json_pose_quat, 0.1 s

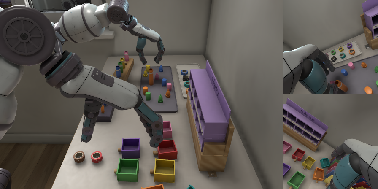R 684 -154 228, 0 0 -100, 100 0 0, 119, tips 21 -14 152, 30 130 154, 6 130 155. L 752 424 135, 3 1 -100, -97 -25 -3, 36, tips 22 -30 153, 34 -86 154, 9 -86 155. Base. Camera 752 -498 554, -4 83 -55, 100 2 -4
{"right": {"position": [0.684, -0.154, 0.228], "rotation": [0.000, 0.707, 0.707, 0.000], "gripper": 0.119, "thumb": [0.021, -0.014, 0.152], "index": [0.030, 0.130, 0.154], "middle": [0.006, 0.130, 0.155]}, "left": {"position": [0.752, 0.424, 0.135], "rotation": [0.011, -0.792, 0.610, -0.007], "gripper": 0.036, "thumb": [0.022, -0.030, 0.153], "index": [0.034, -0.086, 0.154], "middle": [0.009, -0.086, 0.155]}, "base": [0.000, 0.000, 0.000]}

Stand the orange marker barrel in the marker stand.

{"left": {"position": [0.752, 0.425, 0.127], "gripper": 0.030, "thumb": [0.022, -0.034, 0.153], "index": [0.034, -0.083, 0.154], "middle": [0.009, -0.082, 0.155]}}
